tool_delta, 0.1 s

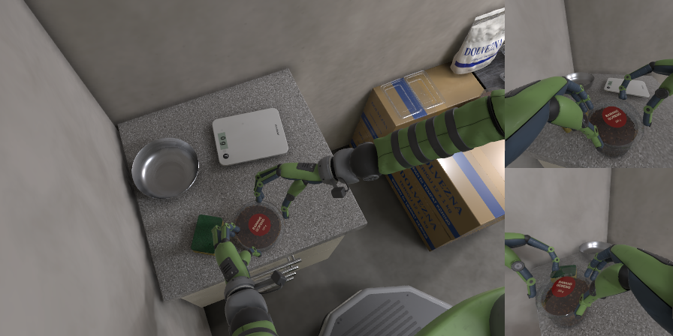R 18 901 299, -46 79 -40, -83 -22 52, 60, tips 15 3 145, 23 78 144, 6 78 144. L -51 901 205, 21 85 49, 72 21 -66, 60, tips 15 -4 145, 23 -78 144, 6 -79 144. Camera 1000, -4 91 40, 100 4 0

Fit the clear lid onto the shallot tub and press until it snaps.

R500499508501501499499t500501500i500500501m501500501 L501500508500501501498t501499501i500500501m502500500
